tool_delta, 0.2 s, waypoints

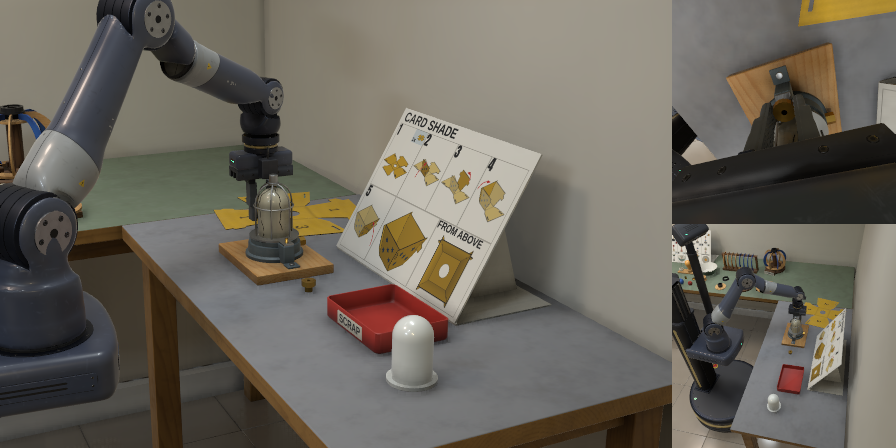R -138 551 1796, 0 100 -1, 90 1 44, 25. Camera 632, 0 30 95, 100 0 0

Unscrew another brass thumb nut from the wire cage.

R500500500500501489494
